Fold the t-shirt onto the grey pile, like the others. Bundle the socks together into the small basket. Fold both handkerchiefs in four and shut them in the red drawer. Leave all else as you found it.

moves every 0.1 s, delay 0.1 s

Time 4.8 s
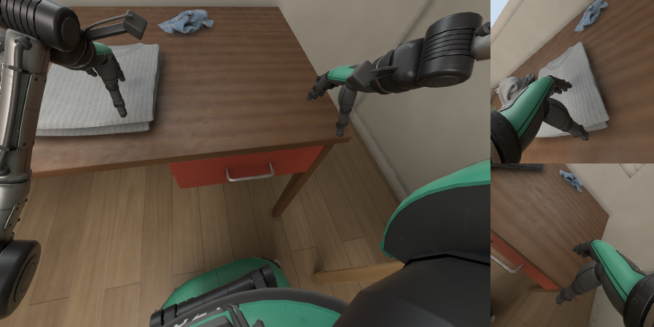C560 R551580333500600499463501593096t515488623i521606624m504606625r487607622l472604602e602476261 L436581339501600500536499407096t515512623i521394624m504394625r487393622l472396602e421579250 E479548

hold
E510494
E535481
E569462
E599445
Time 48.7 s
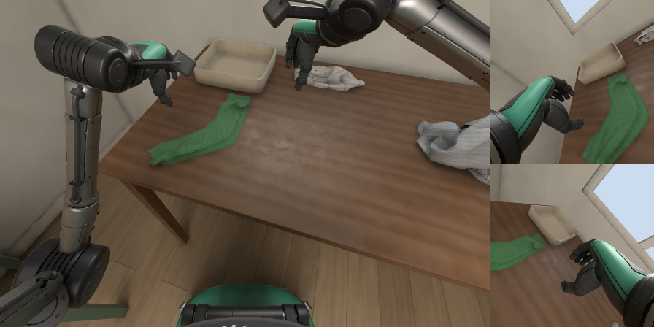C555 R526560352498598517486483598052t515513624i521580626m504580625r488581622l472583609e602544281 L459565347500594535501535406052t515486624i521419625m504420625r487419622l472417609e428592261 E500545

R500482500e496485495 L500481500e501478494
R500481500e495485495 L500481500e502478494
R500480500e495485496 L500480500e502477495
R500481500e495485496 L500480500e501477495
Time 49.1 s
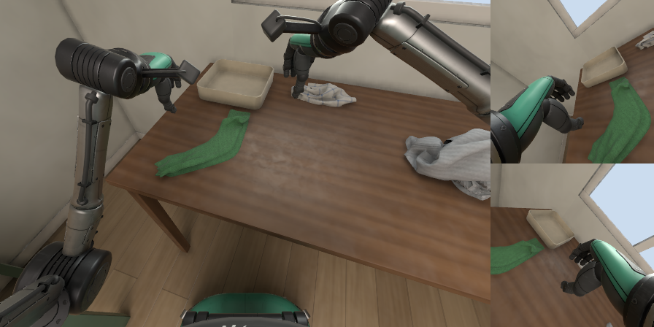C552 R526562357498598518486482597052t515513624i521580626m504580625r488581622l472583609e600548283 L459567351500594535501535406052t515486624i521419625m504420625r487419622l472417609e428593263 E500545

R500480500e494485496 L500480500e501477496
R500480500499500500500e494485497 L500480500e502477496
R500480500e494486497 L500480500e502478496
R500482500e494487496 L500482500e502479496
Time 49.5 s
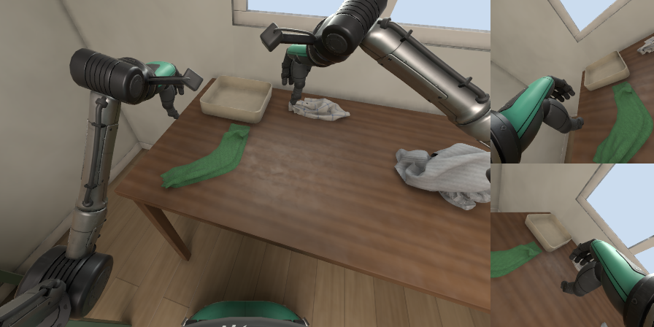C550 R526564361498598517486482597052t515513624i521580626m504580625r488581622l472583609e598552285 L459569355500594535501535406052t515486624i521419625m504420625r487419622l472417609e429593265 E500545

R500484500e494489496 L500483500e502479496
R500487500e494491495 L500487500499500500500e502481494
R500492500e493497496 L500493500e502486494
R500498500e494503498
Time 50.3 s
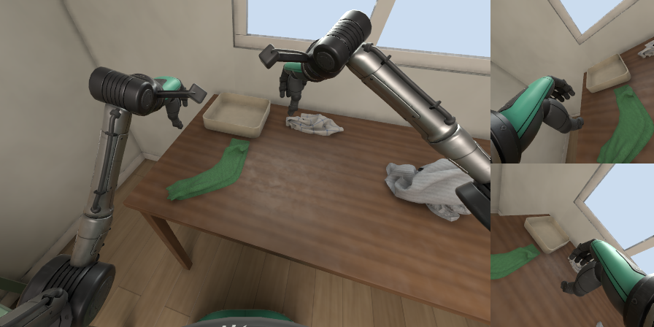C548 R526568364498599517486483598052t515513624i521580626m504580625r488581622l472583609e594560286 L459574359500594534501534406052t515486624i521419625m504420625r487419622l472417609e430595266 E500545

B500499500
B499495498
B497490495
B495483491
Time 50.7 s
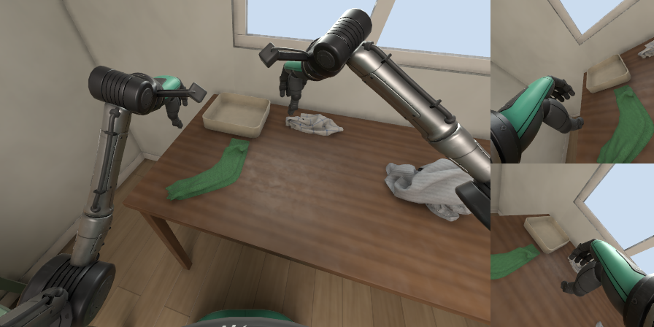C548 R526568364498599517486483598052t515513624i521580626m504580625r488581622l472583609e595560286 L459573359500594534501534406052t515486624i521419625m504420625r487419622l472417609e431595266 E500545

B494477488
B492471486
B490466484
B489461481
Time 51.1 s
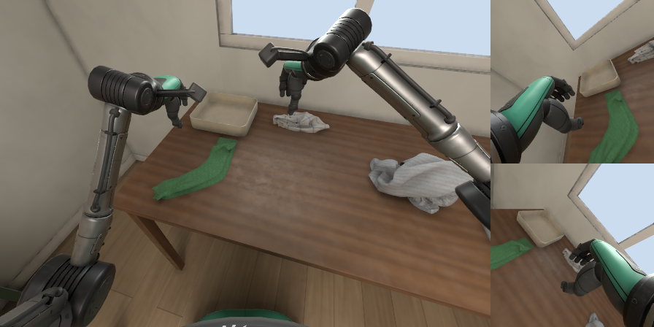C548 R526568364498599517486483598052t515513624i521580626m504580625r488581622l472583609e594559286 L459573359500594534501534406052t515486624i521419625m504420625r487419622l472417609e430595266 E500545

B488458479
B487454477
B486451476
B486449475
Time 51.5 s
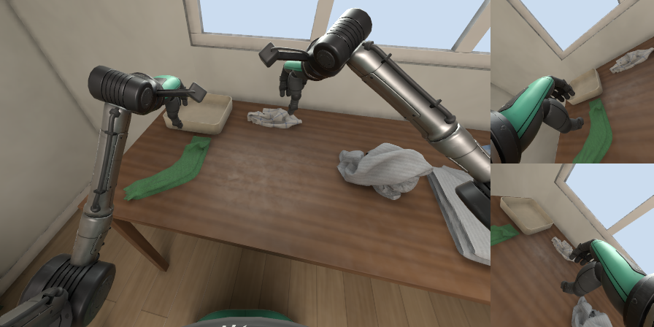C548 R526568364498599517486483598052t515513624i521580626m504580625r488581622l472583609e594559286 L459573359500594534501534406052t515486624i521419625m504420625r487419622l472417609e430595266 E500545

B485448474
B485448474
B485448475
B485449475
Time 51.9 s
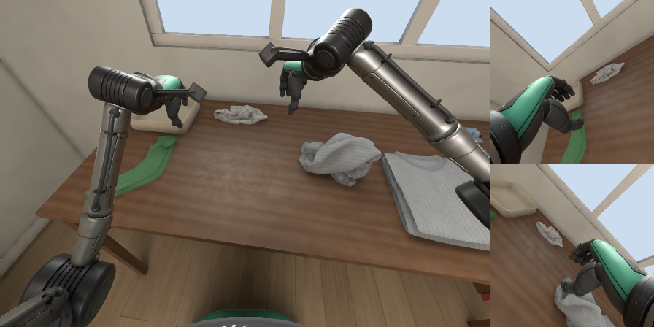C548 R526568364498599517486483598052t515513624i521580626m504580625r488581622l472583609e594559286 L459573359500594534501534406052t515486624i521419625m504420625r487419622l472417609e430595266 E500545

B486451476
B487454477
B488457479
B489462481
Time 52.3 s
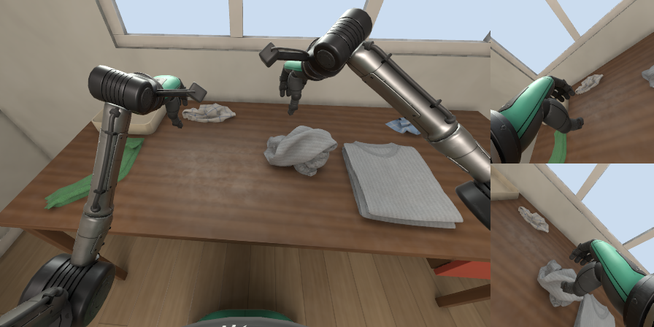C548 R526568364497599517487483598052t515513624i521580626m504580625r488581622l472583609e593559286 L459573359500594534501534406052t515486624i521419625m504420625r487419622l472417609e430595266 E500545

B490466483
B492471486
B494477489
B496484492
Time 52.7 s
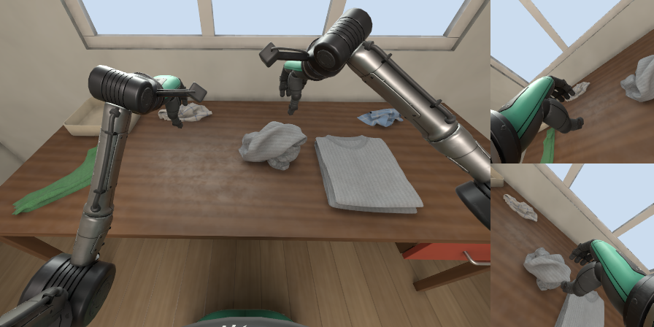C548 R526568364497599517486483598052t515513624i521580626m504580625r488581622l472583609e593560287 L459573359500594534501534406052t515486624i521419625m504420625r487419622l472417609e430595266 E500545

B497489495
hold
hold
hold
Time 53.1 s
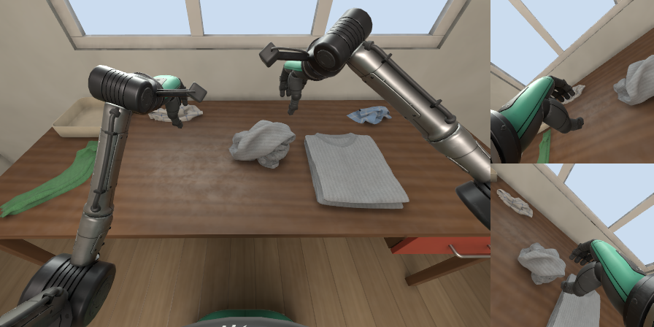C548 R526568364497599517486483598052t515513624i521580626m504580625r488581622l472583609e593559286 L459573359500594534501534406052t515486624i521419625m504420625r487419622l472417609e429595266 E500545

hold
hold
hold
E497494
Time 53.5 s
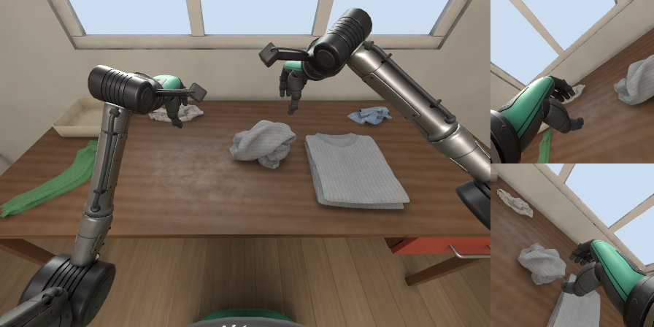C548 R526568364498599517486483598052t515513624i521580626m504580625r488581622l472583609e594559286 L459573359500594534501534406052t515486624i521419625m504420625r487419622l472417609e430595266 E500545

E488477
E480461
E479459
hold
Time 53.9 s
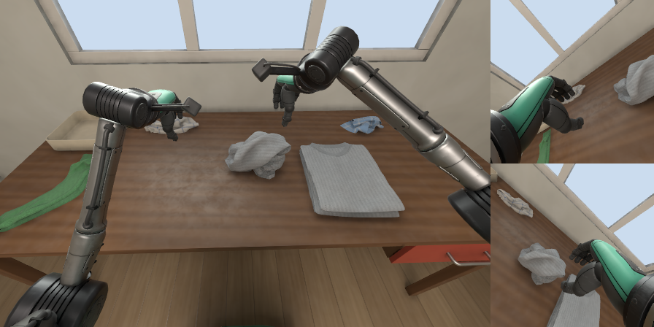C544 R521570364497599517483483597052t515513624i521580626m504580625r488581622l472583609e592561289 L454575356498594534504534406052t515486624i521419625m504420625r487419622l472417609e429596262 E498541

hold
hold
hold
hold
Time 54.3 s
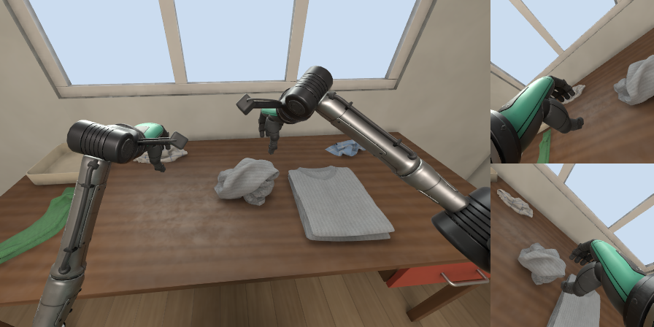C539 R514572364496599517478483596052t515513624i521580626m504580625r488581622l472583609e589563292 L448577353497594534509534406052t515486624i521419625m504420625r487419622l472417609e427598258 E495535

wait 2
R508498495501499500500
R518497490503498501500
R530495484505498502500
R537494480506497502500
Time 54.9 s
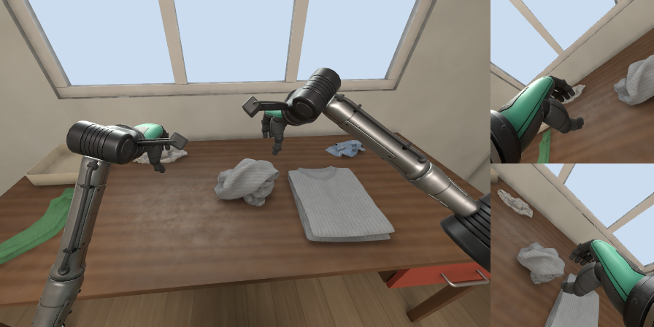C539 R518571362496598519477481595052t515513624i521580626m504580625r488581622l472583609e593564289 L448577353497594534509534406052t515486624i521419625m504420625r487419622l472417609e427598258 E495535

R541493479507496502500
R541493478506496502500
R540493478506496502500
R539494479506496502500
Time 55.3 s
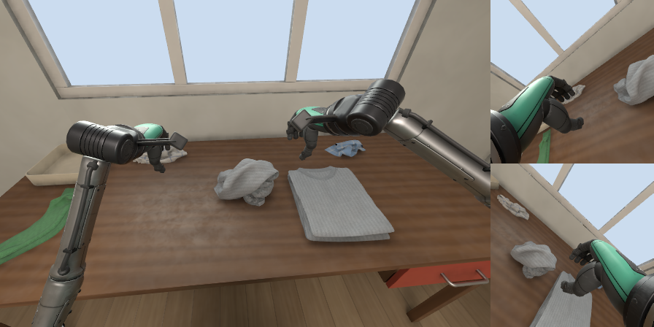C539 R534568354491596528473471592052t515513624i521580626m504580625r488581622l472583609e611561273 L448577353497594534509534406052t515486624i521419625m504420625r487419622l472417609e427598258 E495535

R537494480506497501500
R535494482506497501500
R529495484505497501500
R523495487503497501500e503437460
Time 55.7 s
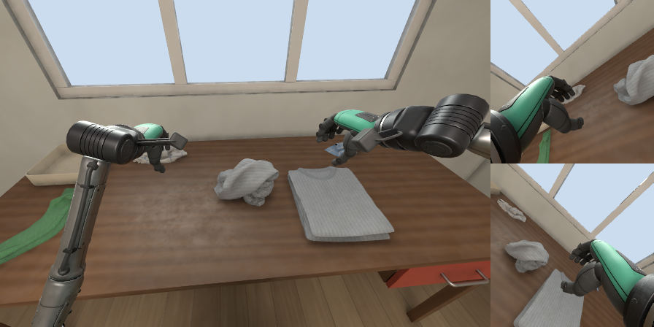C539 R550566346488592537469461587052t515513624i521580626m504580625r488581622l472583609e626541249 L448577353497594534509534406052t515486624i521419625m504420625r487419622l472417609e427598258 E495535

R515497492502498501500e498464475
R507498497
hold
hold
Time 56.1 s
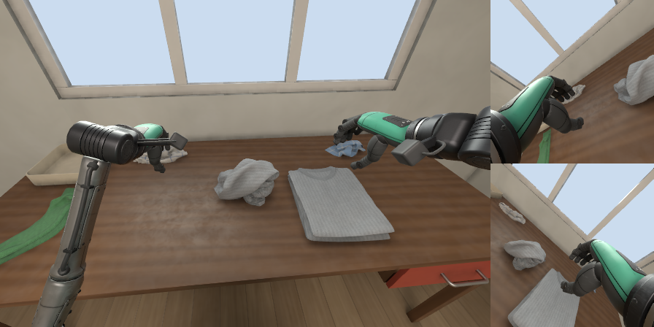C539 R557564342485590540467457584052t515513624i521580626m504580625r488581622l472583609e627523238 L448577353497594534509534406052t515486624i521419625m504420625r487419622l472417609e427598258 E495535

hold
L502500501
L510501505499502499500e500497505
L524504512498506498500e499493511
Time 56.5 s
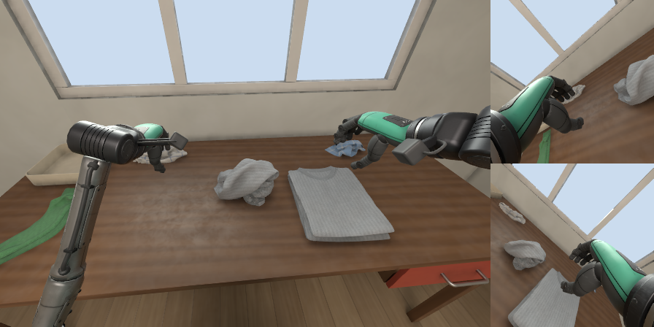C539 R557564342485591540468458585052t515513624i521580626m504580625r488581622l472583609e627523238 L448577353497594534509534406052t515486624i521419625m504420625r487419622l472417609e427598258 E495535

L539509518497509498500e498488517
L550514522495511498500e498484523
L555519523493512497500e498478527
L554525523491511498500e498474529
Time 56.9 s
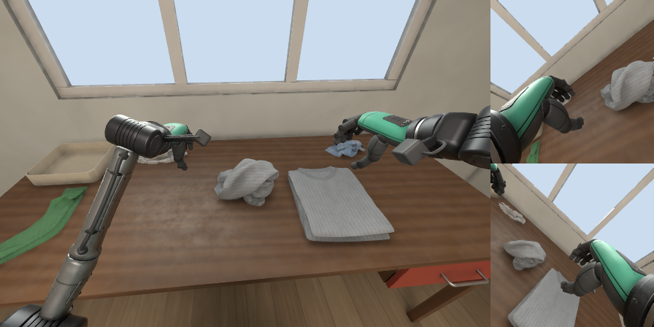C539 R557564342485591540468458585052t515513624i521580626m504580625r488581622l472583609e627523238 L464581360503596529498529404052t515486624i521419625m504420625r487419622l472417609e427593265 E495535

L547530521490508499500e498470530
L534534520489504500500e497468528
R500500500 L518534521489500501500e497466525
L502530522491496502500e496466522
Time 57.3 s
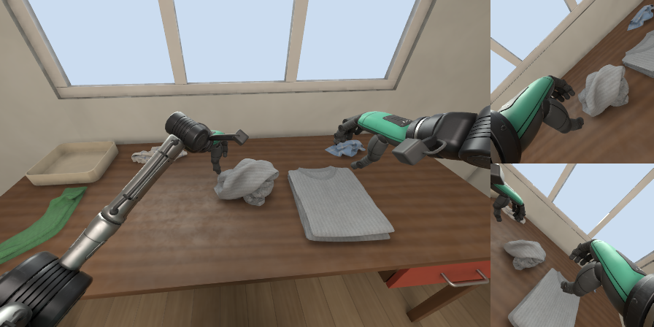C539 R557564342485591540468458585052t515513624i521580626m504580625r488581622l472583609e627523238 L484593369506599513487514402052t515486624i521419625m504420625r487419622l472417609e426581278 E495535

L489525521493493502500e496469518
L480519520495491502500e496473513
L478512517497491502500e497478509
L482506512498494502500e498485506
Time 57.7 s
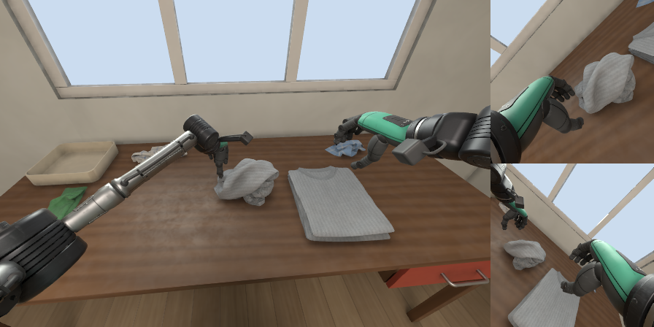C539 R557564342485591540468458585052t515513624i521580626m504580625r488581622l472583609e627523237 L481605377502600502495502400052t515486624i521419625m504420625r487419622l472417609e425567286 E495535

L490502506499497501500e499492503
L496500502
hold
L500500500
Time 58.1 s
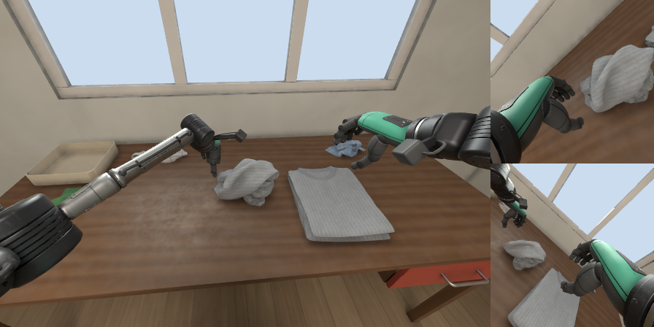C539 R557564342485591540468458585052t515513624i521580626m504580625r488581622l472583609e627523238 L476607380500600500501500400052t515486624i521419625m504420625r487419622l472417609e425563288 E495535

hold
L500502501
L500507503
L500514505
L499520508
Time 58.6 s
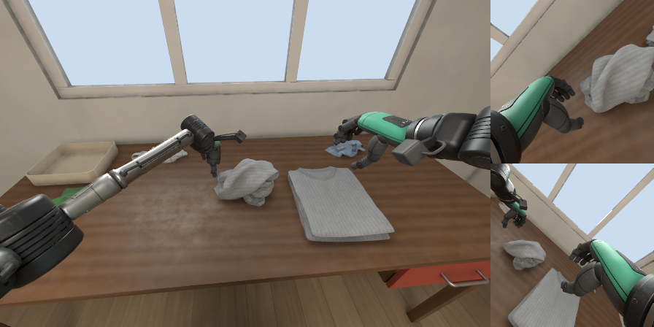C539 R557565342485591540468458585052t515513624i521580626m504580625r488581622l472583609e627523238 L476608381500600500501500400052t515486624i521419625m504420625r487419622l472417609e425564288 E495535

L499525509
L499527508
L499527507
L500527505
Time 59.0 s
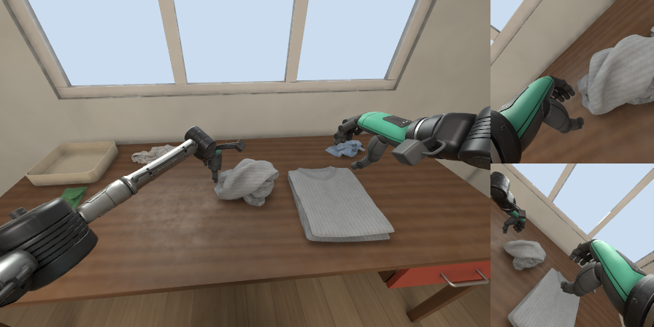C539 R557565342485591540468458585052t515513624i521580626m504580625r488581622l472583609e627523238 L476619385500600499501499400052t515486624i521419625m504420625r487419622l472417609e430566288 E495535

L500527504
L500527502
L501527501
L502527501
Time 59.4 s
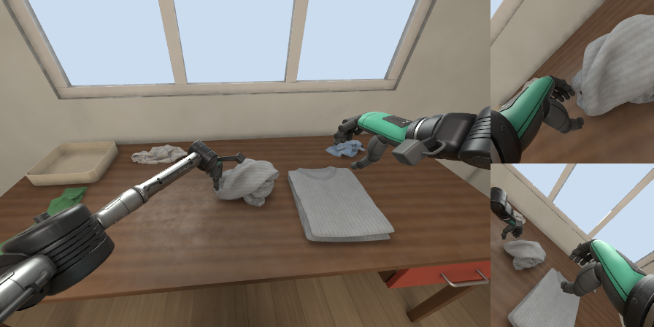C539 R557565342485591540468458585052t515513624i521580626m504580625r488581622l472583609e627523238 L476630386500600499501499400052t515486624i521419625m504420625r487419622l472417609e436569288 E495535

L503525501
L502521501
L501514500
L501506500
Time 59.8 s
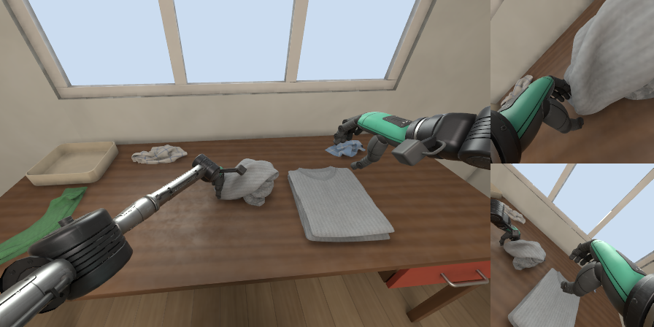C539 R557565342485591540468458585052t515513624i521580626m504580625r488581622l472583609e627523238 L477641387500600499501499400052t515486624i521419625m504420625r487419622l472417609e443571287 E495535

hold
hold
L499499500
Lt500496500i500505500m500504500r500505500l500506500
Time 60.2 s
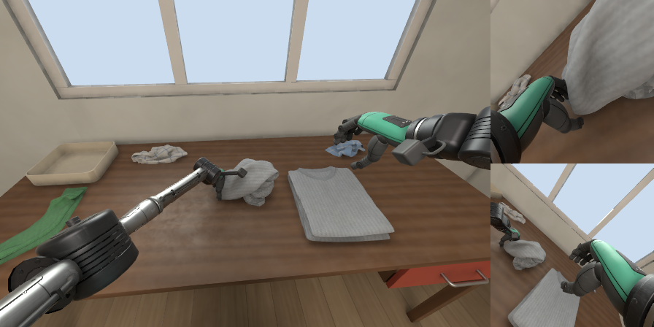C539 R557565342485591540468458585052t515513624i521580626m504580625r488581622l472583609e627523238 L477643387500600500501500400052t515486624i521419625m504420625r487419622l472417609e444571287 E495535

Lt500495500m500505500
Lr500505500l500506500
Lt499496500i500504500m500505500r500506500l500506500
Lt499497500i500504500m500504500r500506500l500506500
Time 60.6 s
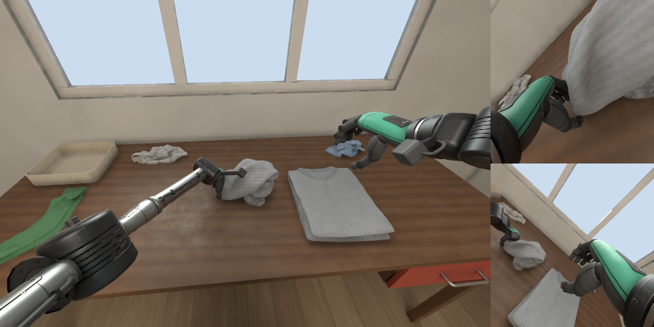C539 R557565342485591540468458585052t515513624i521580626m504580625r488581622l472583609e627523238 L477643387500600500501500400043t516482624i521424625m504424625r487424622l472423609e444571287 E495535

Lt500497500i500504500m500505500r500506500l500506500
Lt500496500i500504500m500504500r500506500l500505500
Lm500504500r500506500l500505500
Lt500496500i500504500m500505500r500506500l500505500
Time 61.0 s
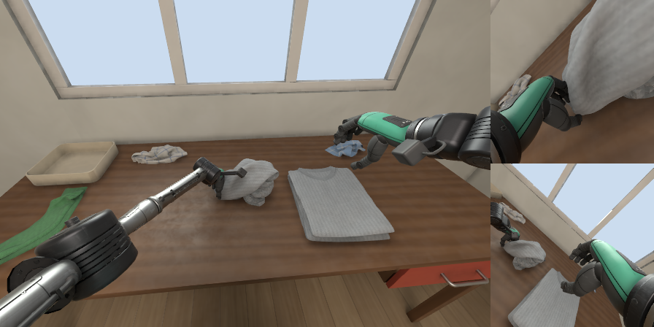C539 R557565342485591540468458585052t515513624i521580626m504580625r488581622l472583609e627523238 L477643387500600500501500400034t515479624i521429625m504430625r487431622l472430609e444571287 E495535

Lt500496500r500506500l500505500
Lt500496500i500503500m500505500r500506500l500505500
Lt500496500i500503500m500505500r500506500l500505500
Lt500496500i500503500r500506500l501505500
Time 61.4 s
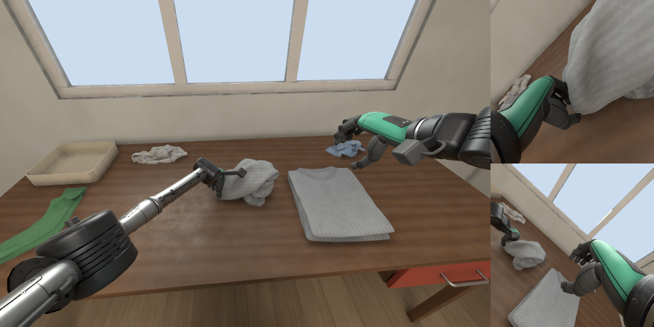C539 R557565342485591540468458585052t515513624i521580626m504580625r488581622l472583609e627523238 L477643387500600500501500400025t515474624i521432625m504435625r487439622l472436609e444571287 E495535

Lt500496500i500503500m500505500r500506500l501505500
Lt500496500i500504500m500505500r500506499l500505500
Lt500495500m500505500r500506499l500505500
Lt500495500i500504500m500505500r500506500l500505500
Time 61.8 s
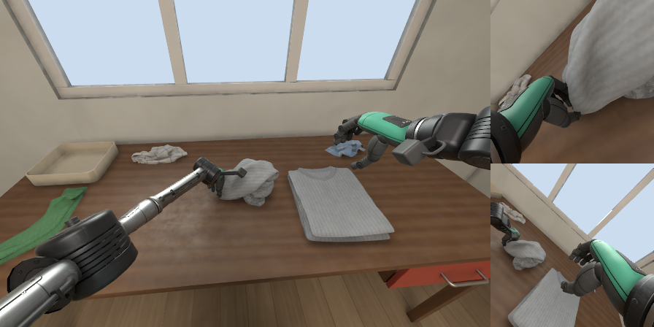C539 R557565342485591540468458585052t515513624i521580626m504580625r488581622l472583609e627523238 L477643387500600500501500400016t515470624i521436625m504441625r487447622l473443609e444571287 E495535

Lt500495500i500504500m500505500l500505500
Lt500495500i500504500m500505500r500503500l500505500
Lt500495500i500504500m500505500
Lt500494500i500505500m500505500
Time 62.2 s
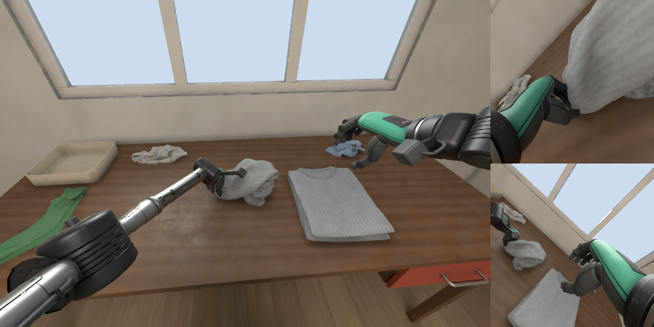C539 R557565342485591540468458585052t515513624i521580626m504580625r488581622l472583609e627523238 L477643387500600500501500400006t515465625i521440625m504447625r487452622l472449609e444571287 E495535

Lt500494500i500505500m500505500
Lt500493500i500506500
Lt500492499i500507499
Lt500496499i500509499
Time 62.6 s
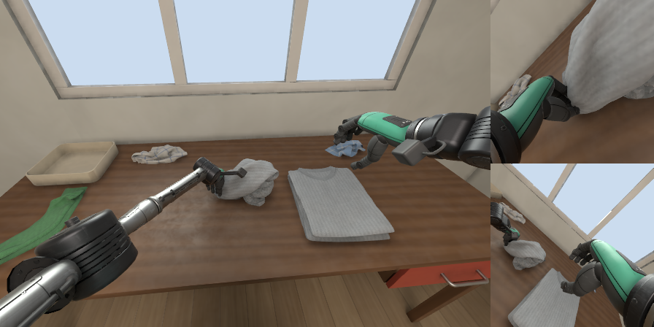C539 R557565342485591540468458585052t515513624i521580626m504580625r488581622l472583609e627523238 L477643387500600500501500400001t515463626i521443627m503451627r487453622l472451609e444571287 E495535

Lt500496498i500509498
Lt501481493i499510496m501506496
Lt503465485i498517492m501510494
Lt506452473i497524487m502513492
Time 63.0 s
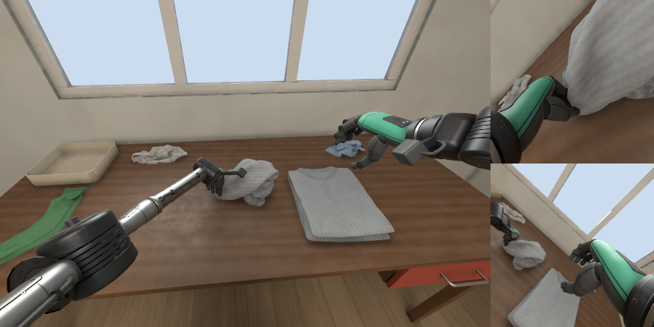C539 R557565342485591540468458585052t515513624i521580626m504580625r488581622l472583609e627523238 L477643387500600500501500400000t515463626i522447626m504452626r487453622l472451609e444571287 E495535

hold
hold
hold
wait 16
L499494499
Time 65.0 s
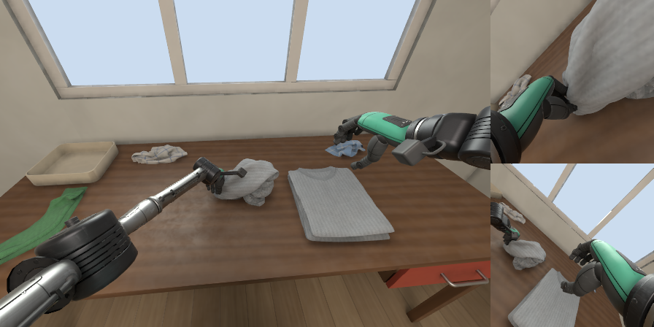C539 R557565342485591540468458585052t515513624i521580626m504580625r488581622l472583609e627523238 L477643387500600500501500400000t514454624i523444627m504456624r487453622l472451609e444571287 E495535

L497487498
L495479496e476498500
L494474494e473496499
L493471494
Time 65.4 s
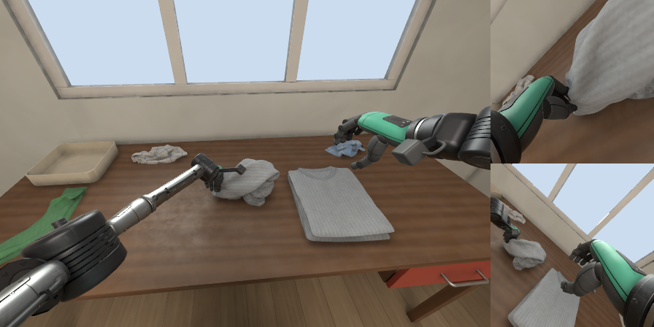C539 R557564342485591540468458585052t515513624i521580626m504580625r488581622l472583609e627523238 L476638386500600500501500400000t514454624i523444627m504456624r487453622l472451609e438571287 E495535

L494470494
L494471493501500500500
L494471493503500500500
L494471493504500500500
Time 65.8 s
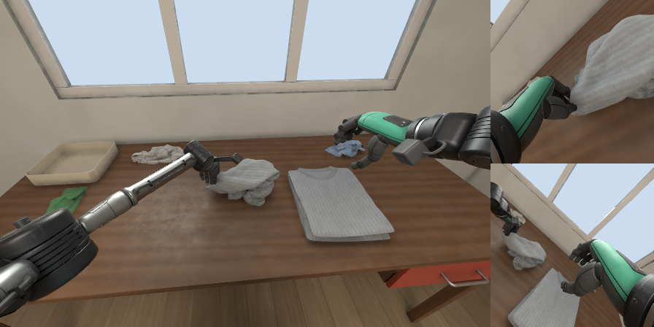C539 R557564342485591540468458585052t515513624i521580626m504580625r488581622l472583609e627523238 L473625383500600501501501400000t514454624i523444627m504456624r487453622l472451609e428569286 E495535

L495472492504500500500
L495472491505500500500
L495471491506500500500e480494495
L495471491505500499500t507462476e481493495
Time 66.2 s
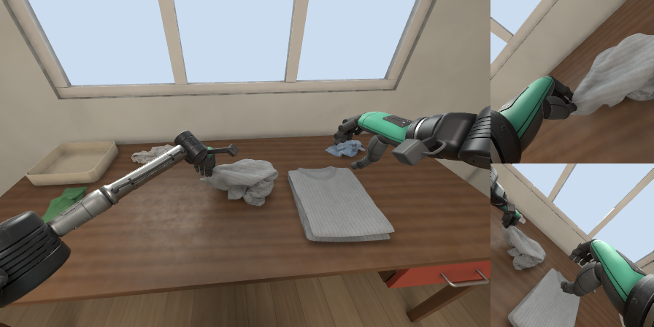C539 R557564342485591540468458585052t515513624i521580626m504580625r488581622l472583609e627523238 L471613380499600508501508400000t514454623i523444627m504456624r487453622l472451609e419568283 E495535

L495473491505500500500e484494495
L496478493504500500500
L498484495503500500500
L499491497
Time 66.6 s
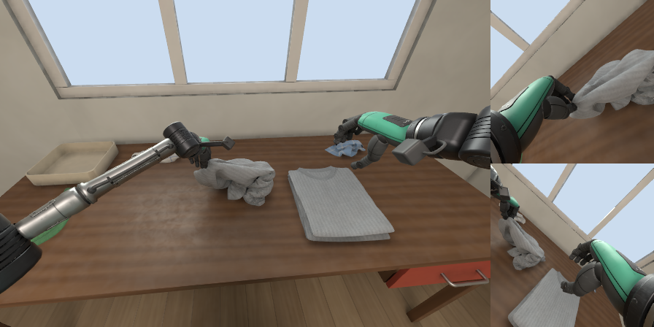C539 R557564342485591540468458585052t515513624i521580626m504580625r488581622l472583609e627523238 L469601377500599516501516401000t514454623i523444627m504455624r487453622l472451609e412566281 E495535

hold
hold
hold
hold
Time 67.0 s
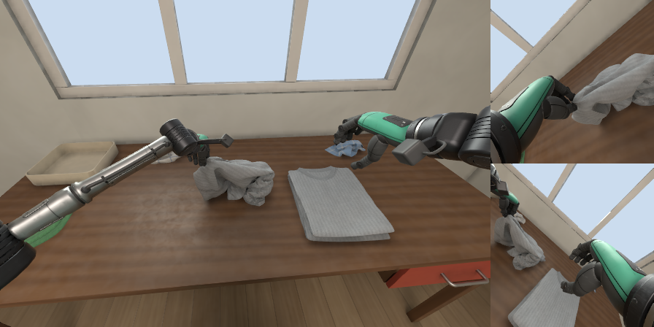C539 R557564342485591540468458585052t515513624i521580626m504580625r488581622l472583609e627523238 L468599376500598518501518402000t514454623i523444627m504455624r487453622l472451609e411565281 E495535

hold
hold
hold
hold
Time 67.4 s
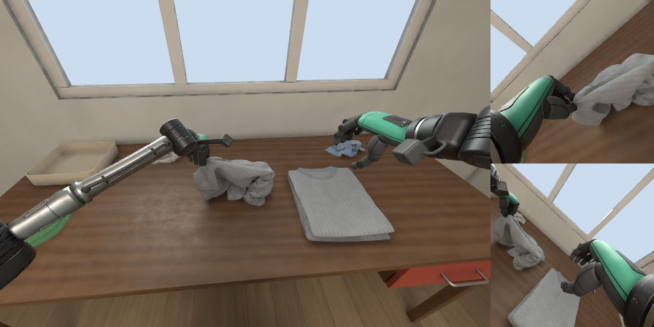C539 R557564342485591540468458585052t515513624i521580626m504580625r488581622l472583609e627523238 L468599376500598517501517402000t514454623i523444627m504455624r487453622l472451609e411565281 E495535

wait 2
L499489498502500500500
L497477497505500500500
L495464495507501500500
L494456493508502499500
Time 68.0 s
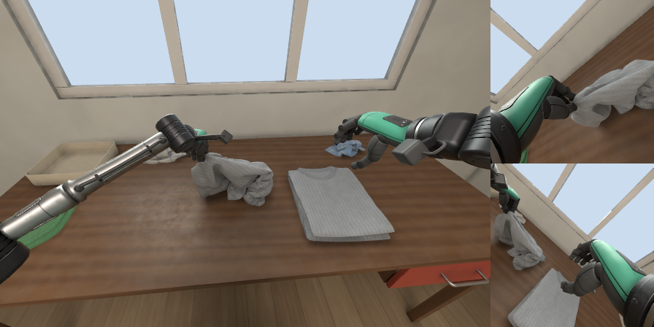C539 R557564342485591540468458585052t515513624i521580626m504580625r488581622l472583609e627523237 L468593376500598522501522402000t514453623i523444627m504455624r487453622l472451609e409564280 E495535

L494451493510502499500e484486495
L494450493510501500500
L495451493510501500500
L496451493509502500500
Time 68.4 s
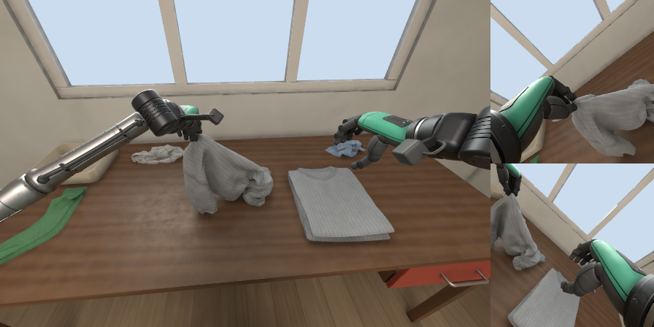C539 R557564342485591540468458585052t515513624i521580626m504580625r488581622l472583609e627523238 L465572373501593536499536407000t514453623i523444627m504455624r487453622l472451609e403559278 E495535

L498451493509502500500
L498450492510501500500
L499451492510501499500e493485499
L500451492511501499500
